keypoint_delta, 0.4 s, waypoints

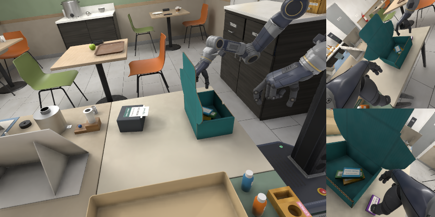R 137 493 869, 5 98 -20, -94 -2 -34, 71, tips 15 4 124, 24 90 126, 6 90 125, -10 41 66, -22 39 59. L 321 364 515, 0 100 0, 93 0 -37, 70, tips 15 -4 125, 24 -89 126, 6 -89 125, -10 -40 66, -21 -40 59. Base. Camera 1363, -6 57 82, 99 11 0

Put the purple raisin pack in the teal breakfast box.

R511578522505499497495499498t500500500i500500500m500500500l500500500 L500500500t500500500i500500500r500500500l500500500 B500500500
